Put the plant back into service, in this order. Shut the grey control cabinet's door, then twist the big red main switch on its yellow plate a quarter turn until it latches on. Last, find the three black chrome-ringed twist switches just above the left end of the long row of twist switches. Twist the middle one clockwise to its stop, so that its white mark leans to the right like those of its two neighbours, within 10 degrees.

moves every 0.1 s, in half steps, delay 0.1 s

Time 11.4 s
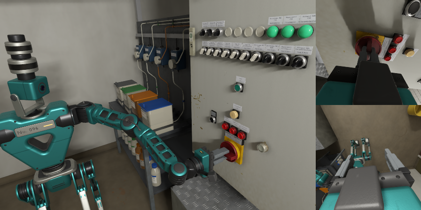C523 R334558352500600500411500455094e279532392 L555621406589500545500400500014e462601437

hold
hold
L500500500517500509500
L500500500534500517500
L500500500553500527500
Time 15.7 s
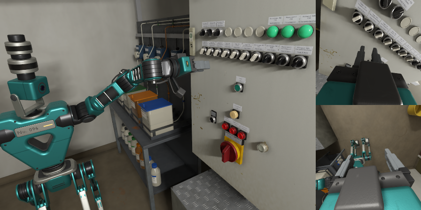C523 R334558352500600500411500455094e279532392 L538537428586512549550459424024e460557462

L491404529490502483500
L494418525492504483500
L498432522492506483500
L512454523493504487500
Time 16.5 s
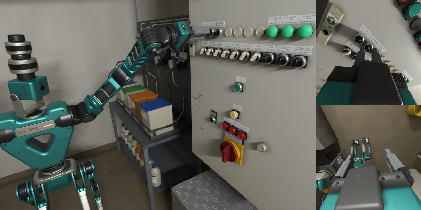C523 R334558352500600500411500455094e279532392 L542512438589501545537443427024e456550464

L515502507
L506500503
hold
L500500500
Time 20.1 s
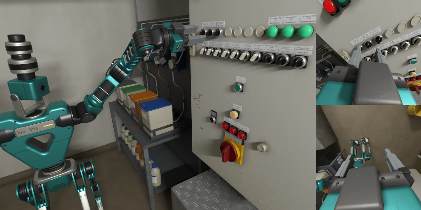C523 R334558352500600500411500455094e279532392 L533512434589500545535562430048e453546467

L445500473
L466500483
L485502493
hold
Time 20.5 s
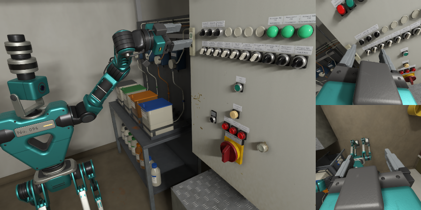C523 R334558352500600500411500455094e279532392 L521512428589500545535562430071e450544466

hold
hold
hold
hold
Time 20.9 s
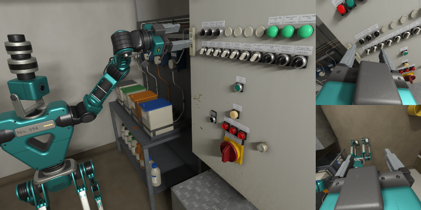C523 R334558352500600500411500455094e279532392 L520512428589500545535562430071e450544466

hold
hold
hold
hold
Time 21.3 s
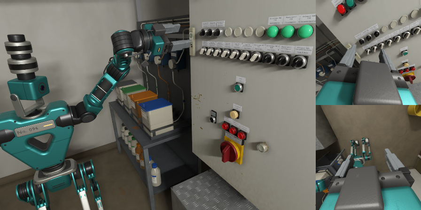C523 R334558352500600500411500455094e279532392 L520512428589500545535562430071e450544466

done
